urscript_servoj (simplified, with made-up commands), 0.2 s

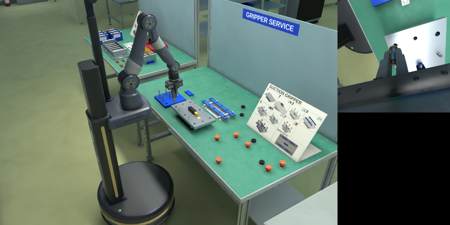R joints 5 29 119 1 32 84, 361 -22 143, 0 1 -100, 100 1 0, 11. Torso joints 582. Base. Camera -440 -1590 1140, 36 76 -54, 89 -46 -5
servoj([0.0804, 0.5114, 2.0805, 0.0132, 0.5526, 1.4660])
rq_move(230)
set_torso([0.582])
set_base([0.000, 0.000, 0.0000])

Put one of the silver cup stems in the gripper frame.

servoj([0.2378, 0.5110, 2.0513, -0.0045, 0.5820, 1.3223])
rq_move(255)
set_base([0.000, 0.000, 0.0001])
